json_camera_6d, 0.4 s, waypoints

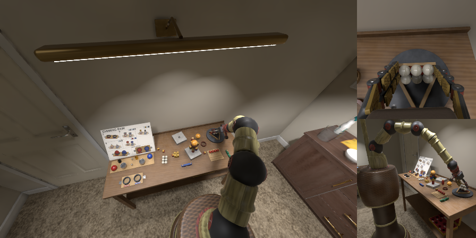R 402 119 1250, -13 17 98, 97 -16 16, 76. Camera 1058, 0 -70 -71
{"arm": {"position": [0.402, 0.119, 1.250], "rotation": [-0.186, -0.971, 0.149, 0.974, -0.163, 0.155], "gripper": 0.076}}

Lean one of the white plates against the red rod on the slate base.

{"arm": {"position": [0.400, 0.119, 1.249], "rotation": [-0.186, -0.971, 0.149, 0.974, -0.163, 0.155], "gripper": 0.066}}
